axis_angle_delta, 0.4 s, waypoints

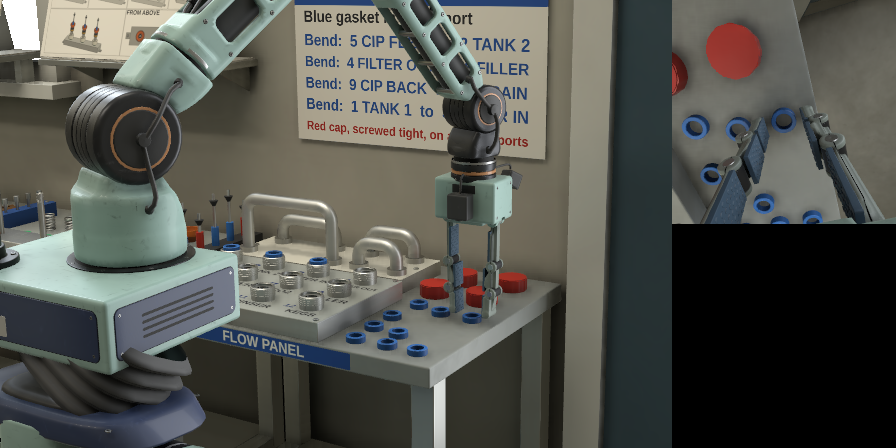R 506 -205 33, 0 0 -100, 0 -100 0, 39. Base. Camera -889 -911 527, 81 54 -24, 55 -83 -2

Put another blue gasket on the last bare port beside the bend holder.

position: 0.0 0.0 -0.8; rotation: 0.76 0.64 -0.11 0.1
